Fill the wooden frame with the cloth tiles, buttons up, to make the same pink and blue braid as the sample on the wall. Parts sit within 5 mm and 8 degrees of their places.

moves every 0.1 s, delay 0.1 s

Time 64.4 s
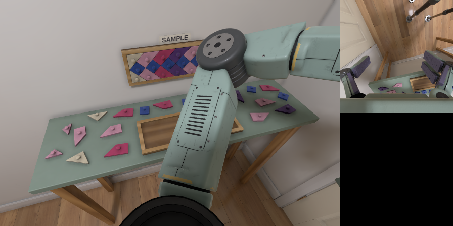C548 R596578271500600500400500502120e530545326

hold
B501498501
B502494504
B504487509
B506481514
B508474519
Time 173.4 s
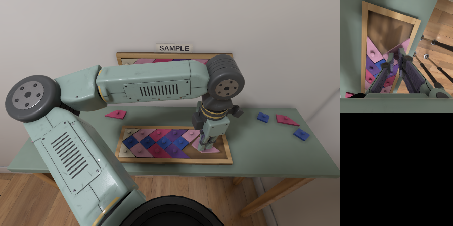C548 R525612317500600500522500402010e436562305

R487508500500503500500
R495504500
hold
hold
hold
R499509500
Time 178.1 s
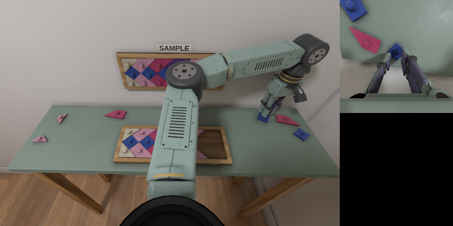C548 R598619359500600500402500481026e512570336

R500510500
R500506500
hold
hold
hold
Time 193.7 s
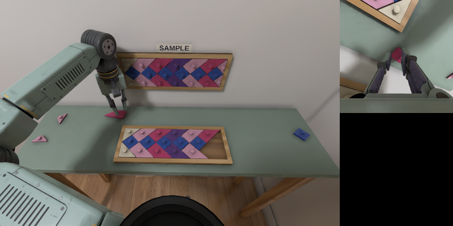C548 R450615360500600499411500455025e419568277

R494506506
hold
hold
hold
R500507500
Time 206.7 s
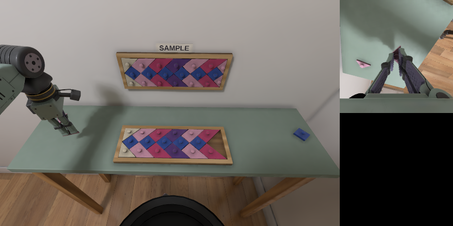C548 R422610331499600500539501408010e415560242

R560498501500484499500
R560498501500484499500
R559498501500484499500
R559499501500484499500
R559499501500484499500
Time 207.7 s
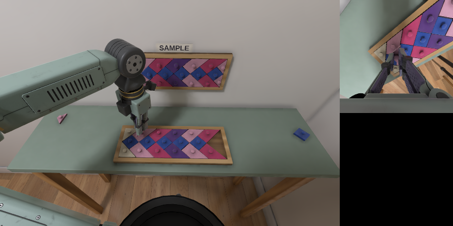C548 R483609331499600500582500443010e421548269

R559501501500484499500e518501549
R559501500500484499500e523499550
R559502500500484500500e526502552
R559503501500484500500e532500551
R558503501501484499500e535504549
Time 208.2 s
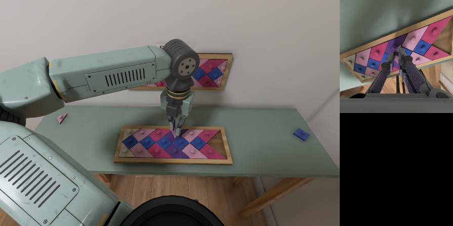C548 R513610332499600499595501468010e434548296

R557503500501484499500e539505547
R554504500500485499500e539501540
R549505501500487499500e540499533
R540505501500490499500e532508528
R528506500501493500500e523514522
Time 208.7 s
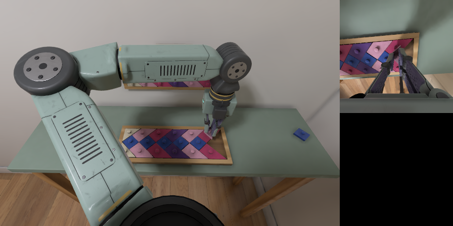C548 R541612332500600499600500493010e454549316

R516506500500496500500
hold
hold
hold
R500500500
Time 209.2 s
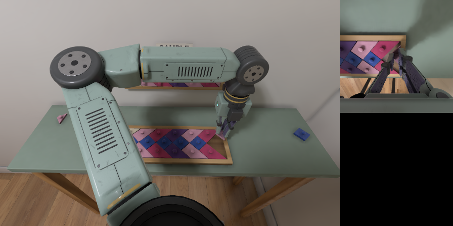C548 R547613332500600499600500498010e457552320

R500501500
R500509501501498500500
R500517501501497500500
R501516501500497499500
R501510502500499499500
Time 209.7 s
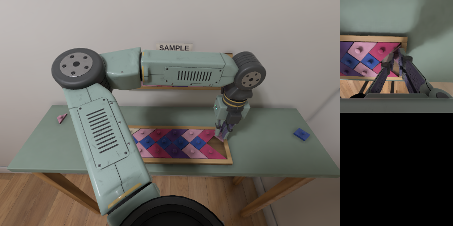C548 R547618333500600500600500501010e457553320

R501506502
hold
R500501500
R500501500
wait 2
R500501500500500500514
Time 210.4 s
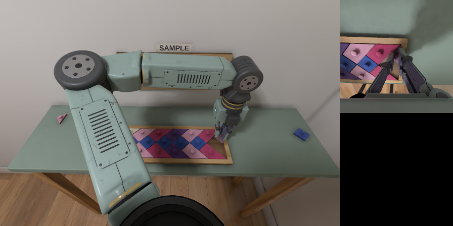C548 R547620333500600500600500502010e457554321

hold
hold
hold
hold
hold
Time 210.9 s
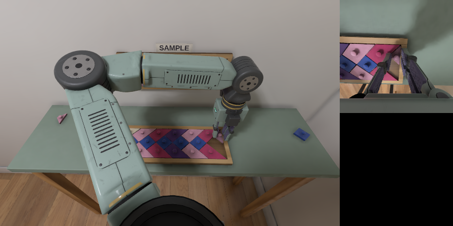C548 R547620333500600500600500502025e457554320

R500496500
R500489500
R493484501
R481484503
R466486505
R455489507
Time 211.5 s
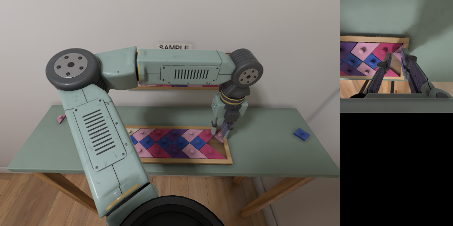C548 R542614334500600500600500501025e451552315

R447492508499501500500
R445495508
R443496509500501501500e463511464
R443497509500501501500
R445497508
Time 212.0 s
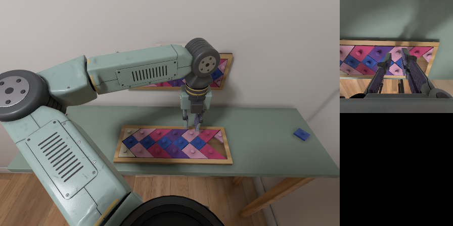C548 R515611338500600500600500500025e431556297

R445498508500501501500
R445499508
R445499509
R444499509500501500500
R444499509
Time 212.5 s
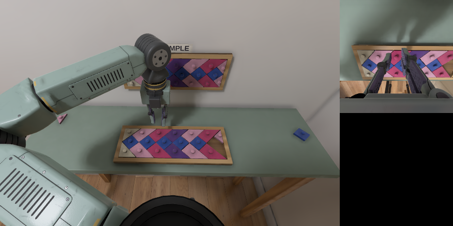C548 R486610342500600500600500499025e420561278

R444500509500501501500
R445501508
R444501508500501501500e495494477
R445501508e496491478
R445501509
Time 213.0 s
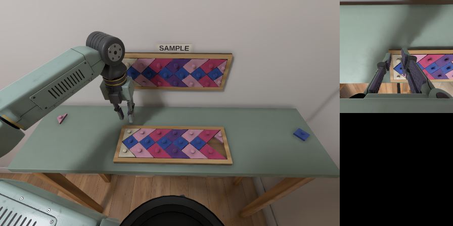C548 R457610346501600500600499497025e416561265

R445502509500501501500
R444502509
R444502508
R445503508501501500500
R444504509
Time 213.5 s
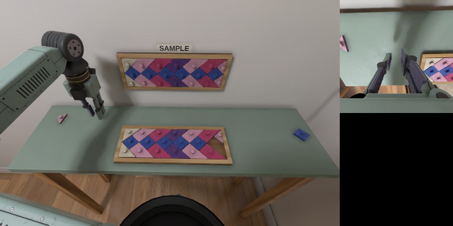C548 R428611350501600499600499496025e415563262

R445505509
R446505509500501501500
R448506508
R454507508
R464509507
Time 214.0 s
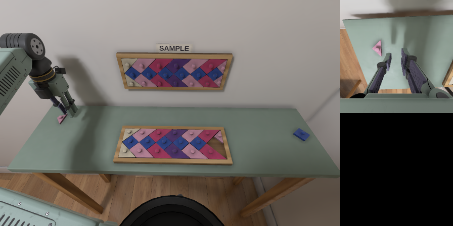C548 R400614354501600499600499494025e416566267

R475509505
R487508503
hold
hold
R501500501500501501500
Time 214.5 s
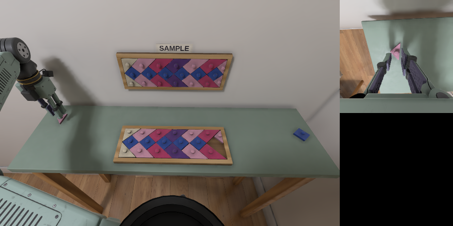C548 R391617355501600500600499494025e416567270

hold
hold
R500506501
R499512501
R500514501
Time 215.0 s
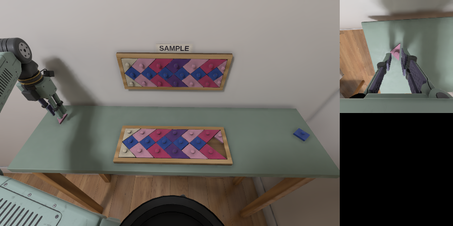C548 R391619356500600500600500493025e416568270

R500510500
R500506500
hold
hold
hold
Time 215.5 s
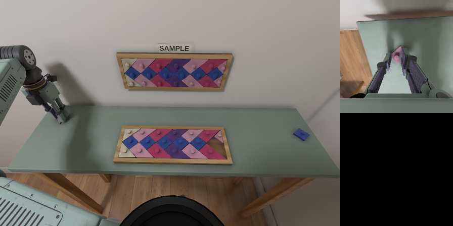C548 R391622356500600500600500493025e416570270

R500500500500500500475
hold
hold
hold
hold
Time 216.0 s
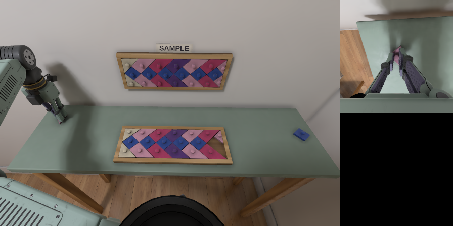C548 R391622356500600500600500493011e416570270

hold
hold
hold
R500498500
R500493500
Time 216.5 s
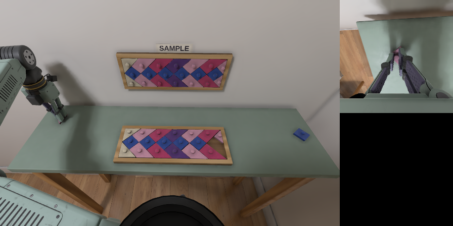C548 R391622356500600500600500493011e416569270

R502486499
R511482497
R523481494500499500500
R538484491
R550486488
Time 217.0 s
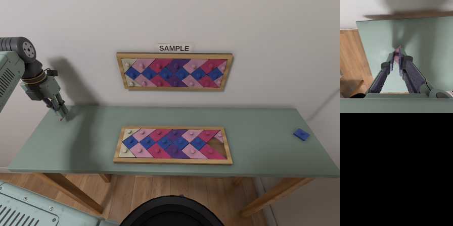C548 R400614354499600500600501494012e416565266

R555490487500499499500e497498483
R556493486
R556495486
R557496486499499499500
R556497487499498499500
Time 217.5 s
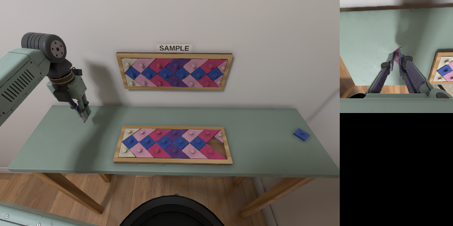C548 R428610347499600500600501495011e415563259

R557498487
R556497487500499499500
R558498486500499499500
R557498486
R557499487500499499500
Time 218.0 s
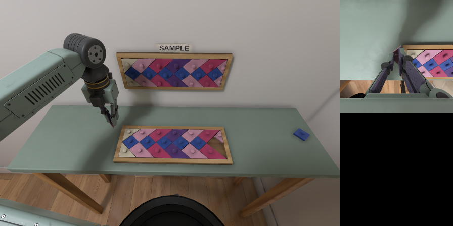C548 R457609340499600500600501498011e416559260

R557499487500498499500
R556500487
R556501487
R556501487500499499500e510493529
R557501486
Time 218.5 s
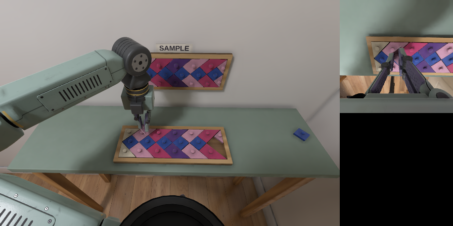C548 R485609333499600500600501500011e420554272

R557501487500499499500
R556501487499499499500
R557501487
R556502487500499499500e528489541
R556503486500498499500e531503547
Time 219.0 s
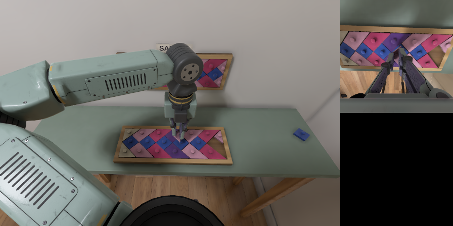C548 R514610326499600500600501502011e431547292

R557504486e536505549
R556504487500499499500e540500545
R551504488e541505542
R543505490500499499500e537510535
R531506493e528508524
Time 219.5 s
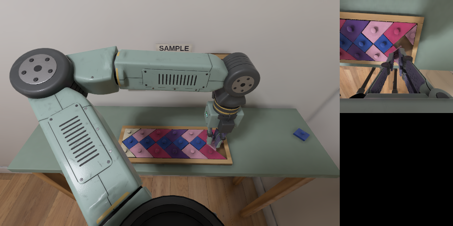C548 R541612320500600500600500504011e451550314

R521506495
R510504498
hold
R500500500
hold
hold
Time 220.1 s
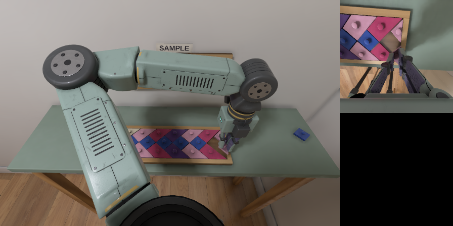C548 R547614319500600500600500504011e456550318

R500500500
R500505500500499501500
R500513500500498501500
R500517500500498500500
R500513499
R500507498
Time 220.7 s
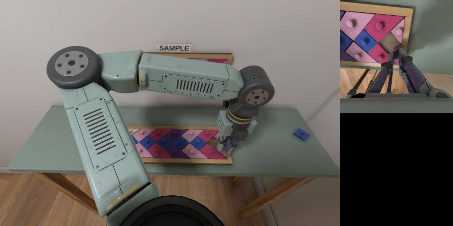C548 R547619319500600500600500507011e456552319

R500504499
R501503500
hold
hold
hold
R500500500500500500514
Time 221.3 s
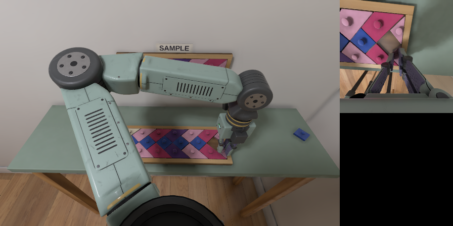C548 R547620318500600500600500507011e457552319

hold
hold
hold
hold
hold
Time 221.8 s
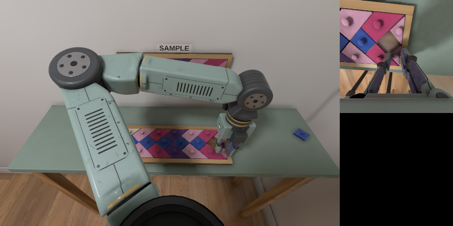C548 R547620318500600500600500507025e457552319

R500496500
R500489500
R505484501500503500500
R515482503500508500500
R529483507500516500500
R541487510500523500500
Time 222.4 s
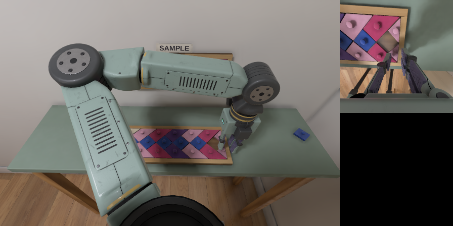C548 R551614319500600500600500499025e462549322

R550491512500528500500
R552494512500530500500e553509522
R552496512500532500500
R553498513500533499500
R553500513501533499500
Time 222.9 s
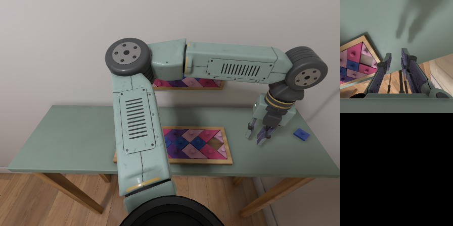C548 R576610325499600499586500450025e489553332

R552501513501533499500
R551502512501533499500
R552503513501533499500
R551505513501533499500
R552506513501533499500
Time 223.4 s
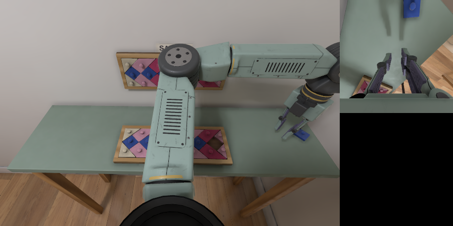C548 R603610332499600499544500410025e516558333

R548508512501530499500
R543510511501527499500
R533511509501521499500
R522512506501515499500
R512509504501508499500
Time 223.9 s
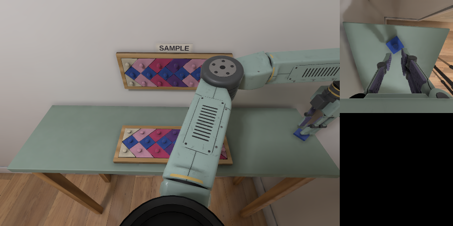C548 R624615337499600500498500400025e535563329

R504504502
R501501501
R500500500500500500500
hold
hold
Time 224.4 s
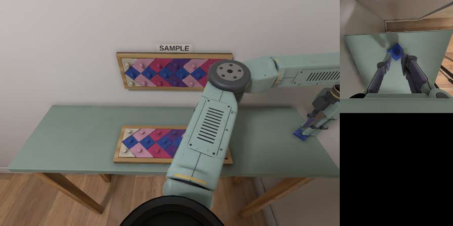C548 R626617338500600500493500400025e537563329

R500507500
R499513500
R499514500
R500510500
R500506500
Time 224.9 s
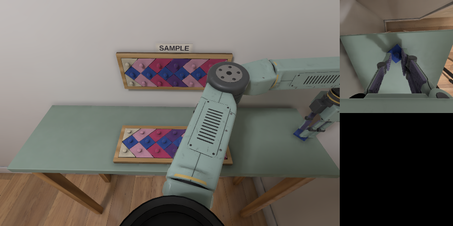C548 R626621338500600500493500400025e536566329

hold
hold
hold
R500500500500500500475
hold
hold
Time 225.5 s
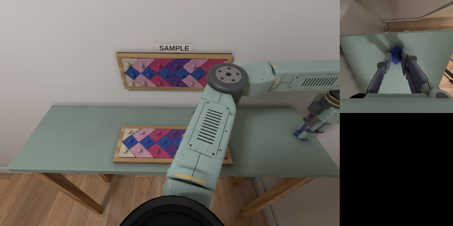C548 R626622338500600500493500400020e536566330

hold
hold
hold
hold
hold
